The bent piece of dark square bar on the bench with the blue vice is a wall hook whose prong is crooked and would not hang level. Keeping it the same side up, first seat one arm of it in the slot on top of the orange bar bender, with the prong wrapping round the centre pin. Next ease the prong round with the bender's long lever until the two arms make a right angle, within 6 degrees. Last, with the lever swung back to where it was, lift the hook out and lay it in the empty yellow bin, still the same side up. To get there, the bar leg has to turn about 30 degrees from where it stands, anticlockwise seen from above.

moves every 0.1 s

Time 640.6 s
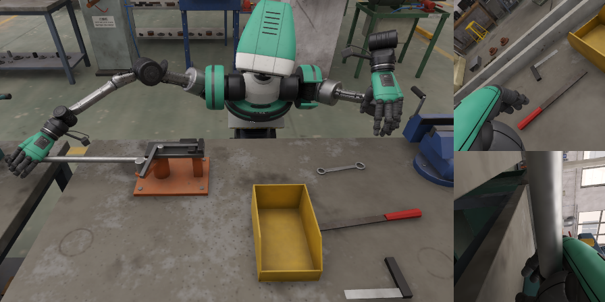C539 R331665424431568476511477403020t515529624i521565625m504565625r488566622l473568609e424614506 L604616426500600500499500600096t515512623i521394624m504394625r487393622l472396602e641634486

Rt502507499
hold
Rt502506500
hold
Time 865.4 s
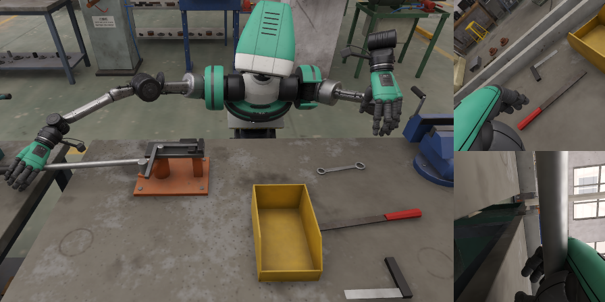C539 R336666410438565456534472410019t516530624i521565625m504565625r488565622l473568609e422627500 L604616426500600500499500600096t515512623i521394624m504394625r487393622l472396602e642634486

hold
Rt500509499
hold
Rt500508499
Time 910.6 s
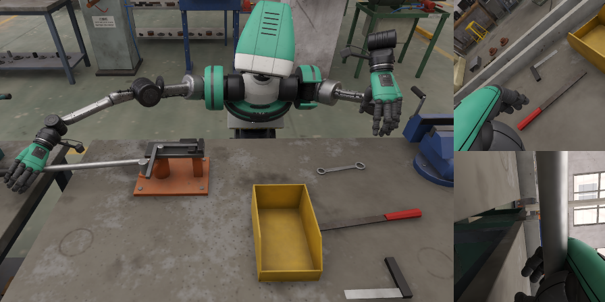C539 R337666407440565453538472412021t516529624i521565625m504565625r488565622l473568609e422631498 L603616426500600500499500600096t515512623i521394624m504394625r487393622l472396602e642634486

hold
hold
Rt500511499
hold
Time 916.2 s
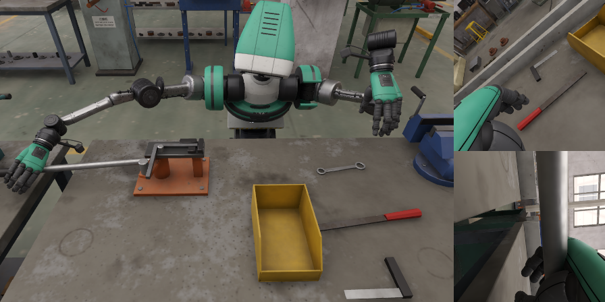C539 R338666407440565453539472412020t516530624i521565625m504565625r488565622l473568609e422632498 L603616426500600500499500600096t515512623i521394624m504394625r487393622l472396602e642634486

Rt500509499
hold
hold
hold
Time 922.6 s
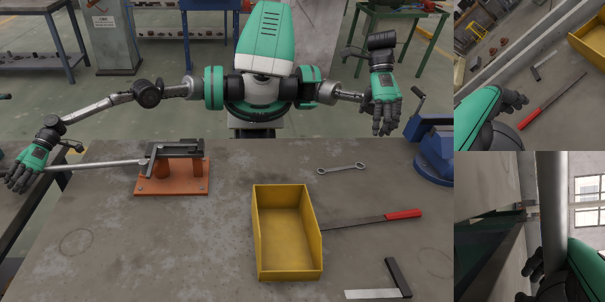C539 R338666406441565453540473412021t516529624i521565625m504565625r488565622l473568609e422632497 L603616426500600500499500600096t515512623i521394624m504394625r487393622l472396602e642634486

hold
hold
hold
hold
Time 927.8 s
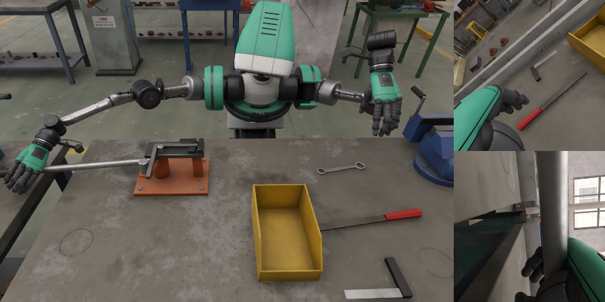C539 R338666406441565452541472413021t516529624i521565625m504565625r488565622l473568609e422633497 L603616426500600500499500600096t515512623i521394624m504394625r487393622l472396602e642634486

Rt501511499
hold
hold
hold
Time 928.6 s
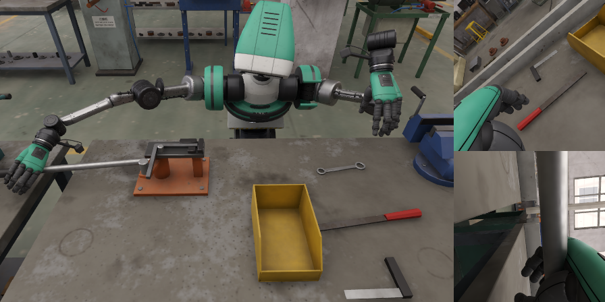C539 R338666406441565452541473413022t516528625i521565625m504565625r488565622l473568609e422633497 L603616426500600500499500600096t515512623i521394624m504394625r487393622l472396602e642634486

hold
hold
hold
hold
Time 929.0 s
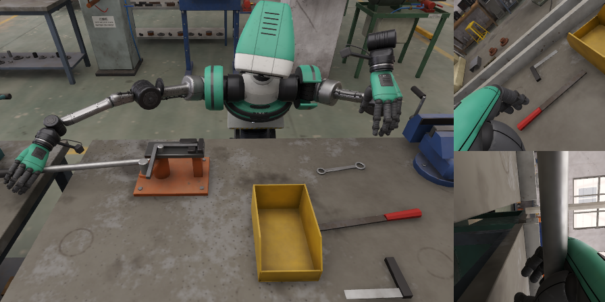C539 R338666406441564452541472413022t516528625i521565625m504565625r488565622l473568609e422633497 L603616426500600500499500600096t515512623i521394624m504394625r487393622l472396602e642634486

hold
hold
hold
hold
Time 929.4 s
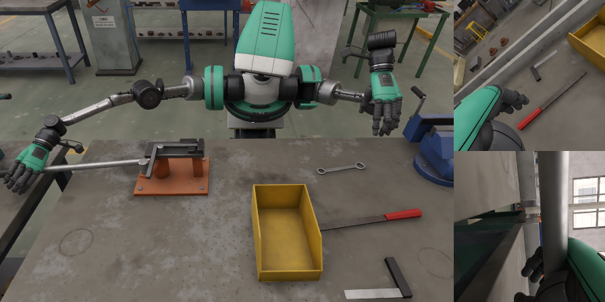C539 R338666406440564452541472413022t517528625i521565625m504565625r488565622l473568609e422633497 L603616426500600500499500600096t515512623i521394624m504394625r487393622l472396602e642634486

hold
hold
hold
hold
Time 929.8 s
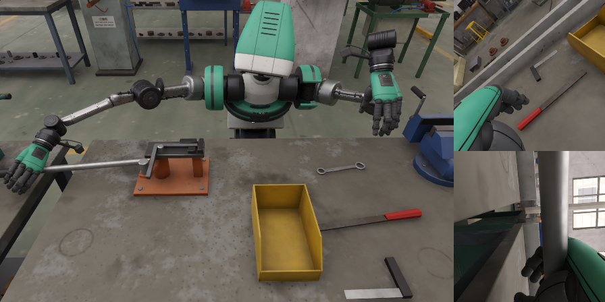C539 R338666406440564452541472413022t517528625i521565625m504565625r488565622l473568609e422633497 L603616426500600500499500600096t515512623i521394624m504394625r487393622l472396602e642634486

hold
hold
hold
hold
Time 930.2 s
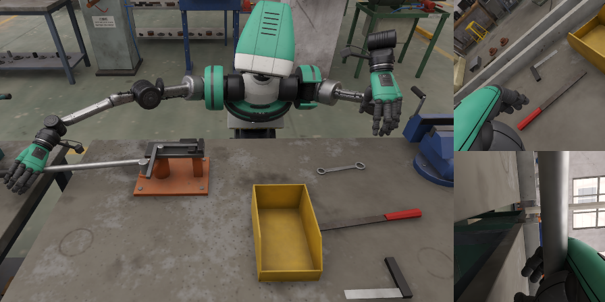C539 R338666406440564452541472413022t517528625i521565625m504565625r488565622l473568609e422633497 L603616426500600500499500600096t515512623i521394624m504394625r487393622l472396602e642634486

hold
hold
hold
hold
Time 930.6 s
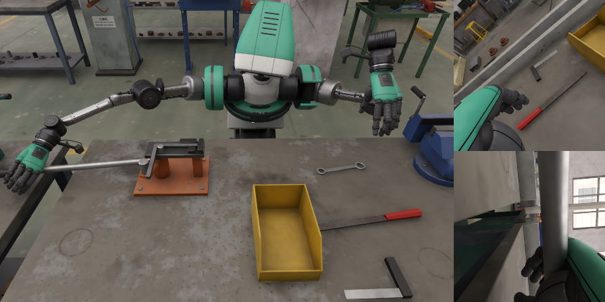C539 R338666406440564452541472413022t517528625i521565625m504565625r488565622l473568609e422633497 L603616426500600500499500600096t515512623i521394624m504394625r487393622l472396602e642634486

R512498480
hold
hold
hold
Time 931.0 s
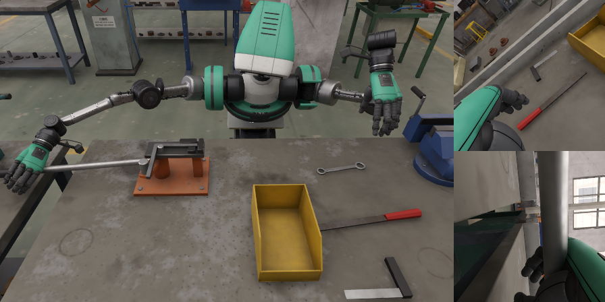C539 R338666406441564452541472413021t517528625i521565625m504565625r488565622l473568609e422633497 L603616426500600500499500600096t515512623i521394624m504394625r487393622l472396602e642634486

hold
hold
hold
hold
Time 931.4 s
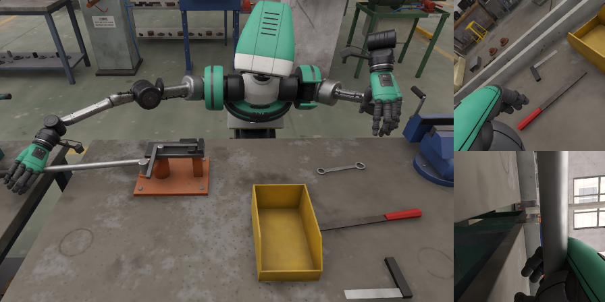C539 R338666406441565452541472413021t516529625i521565625m504565625r488565622l473568609e422633497 L603616426500600500499500600096t515512623i521394624m504394625r487393622l472396602e642634486

R512498479504505504500
hold
hold
hold
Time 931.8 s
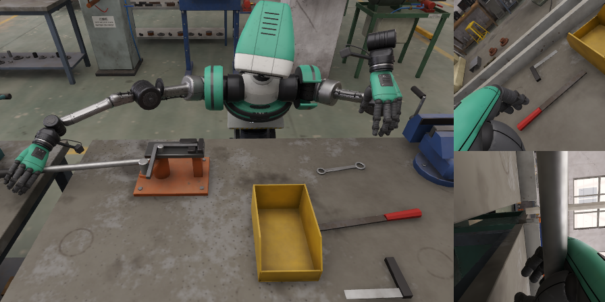C539 R338666406441565452541472413021t516529625i521565625m504565625r488565622l473568609e422633497 L603616426500600500499500600096t515512623i521394624m504394625r487393622l472396602e642634486

hold
Rt500512498
hold
hold
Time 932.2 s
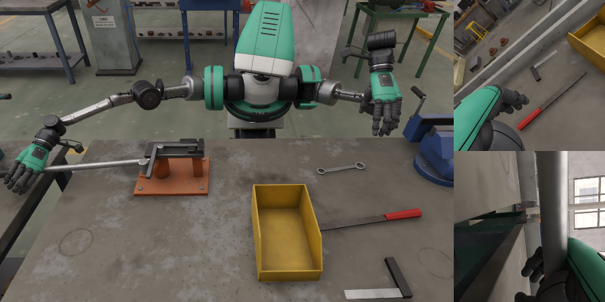C539 R338666406441565452541472413021t516529624i521565625m504565625r488565622l473568609e422634497 L603616426500600500499500600096t515512623i521394624m504394625r487393622l472396602e642634486

hold
hold
hold
Rt500511498
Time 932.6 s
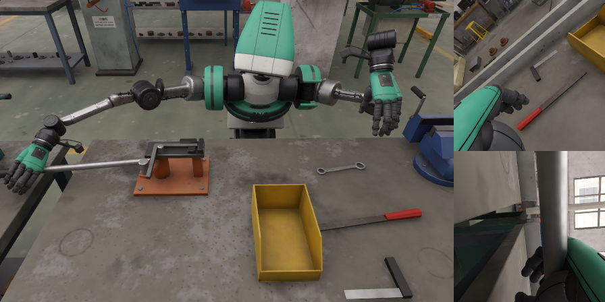C539 R338666406441565452541472413021t516529624i521565625m504565625r488565622l473568609e422634497 L603616426500600500499500600096t515512623i521394624m504394625r487393622l472396602e642634486

hold
Rt500510498
hold
hold
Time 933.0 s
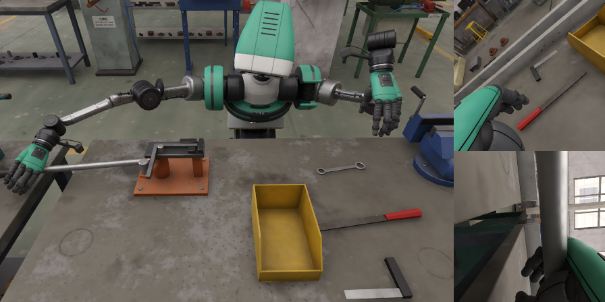C539 R338666406441565452541472413020t515530624i521565625m504565625r488565622l473568609e422634497 L603616426500600500499500600096t515512623i521394624m504394625r487393622l472396602e642634486

hold
Rt500509499
Rt500508499
hold
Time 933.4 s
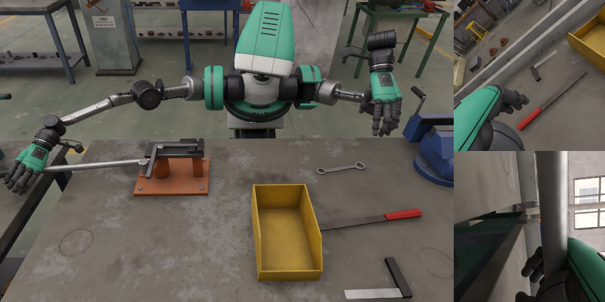C539 R338666406441565452541472413020t515530624i521565625m504565625r488565622l473568609e422634497 L603616426500600500499500600096t515512623i521394624m504394625r487393622l472396602e642634486

hold
hold
Rt501509499
hold
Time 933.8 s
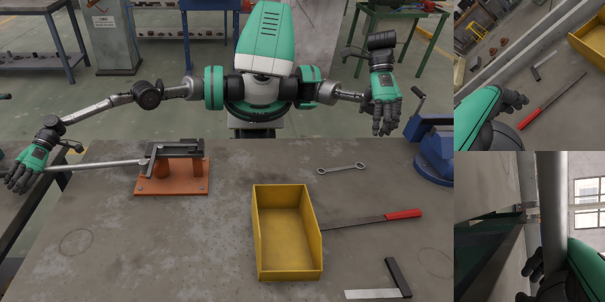C539 R338666406441565452541472413021t515529624i521565625m504565625r488565622l473568609e422634497 L603616426500600500499500600096t515512623i521394624m504394625r487393622l472396602e642634486

hold
hold
R511497479
hold
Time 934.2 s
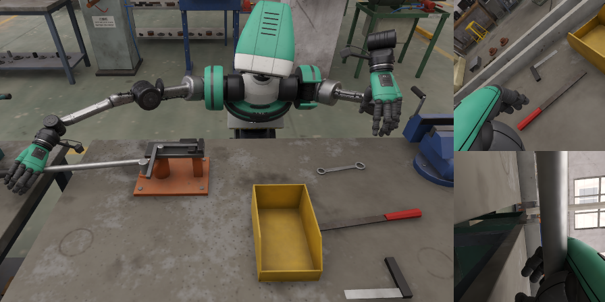C539 R338666406441565452541473413021t516529624i521565625m504565625r488565622l473568609e422634497 L603616426500600500499500600096t515512623i521394624m504394625r487393622l472396602e642634486

hold
R511497480504505504500t500510499
hold
Rt500511499
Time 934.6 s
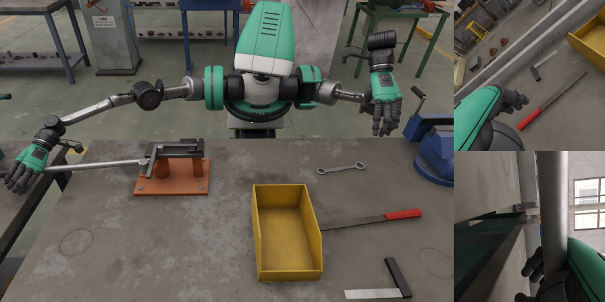C539 R338666406441565451541473413022t516528625i521565625m504565625r488565622l473568609e422634497 L603616426500600500499500600096t515512623i521394624m504394625r487393622l472396602e642634486

hold
hold
R512497479t501512498
Rt501513498
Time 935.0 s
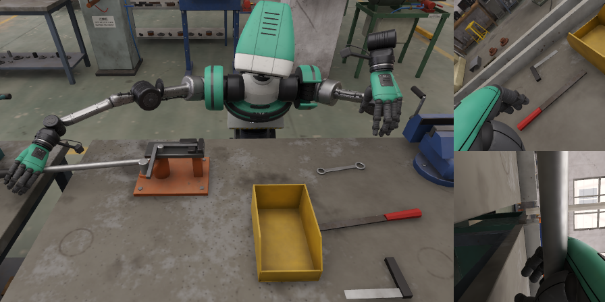C539 R338666406441565451541472413022t516528625i521565625m504565625r488565622l473568609e422634497 L603616426500600500499500600096t515512623i521394624m504394625r487393622l472396602e642634486

hold
hold
hold
hold
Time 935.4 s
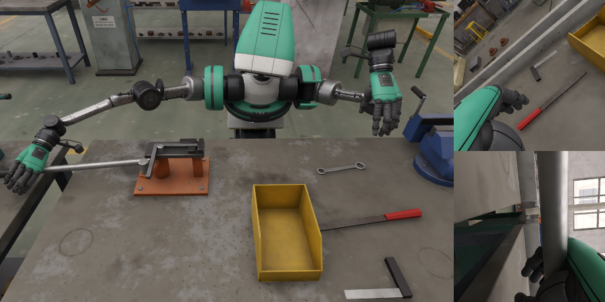C539 R338666406441564451541472413022t516528625i521565625m504565625r488565622l473568609e422634497 L603616426500600500499500600096t515512623i521394624m504394625r487393622l472396602e642634486

hold
hold
hold
hold
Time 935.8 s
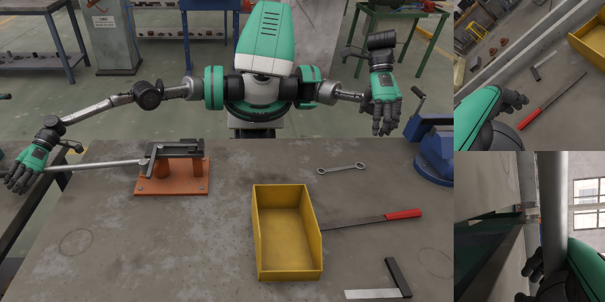C539 R338666406441564451541472413022t516528625i521565625m504565625r488565622l473568609e422634497 L603616426500600500499500600096t515512623i521394624m504394625r487393622l472396602e642634486

hold
hold
Rt501513498
hold
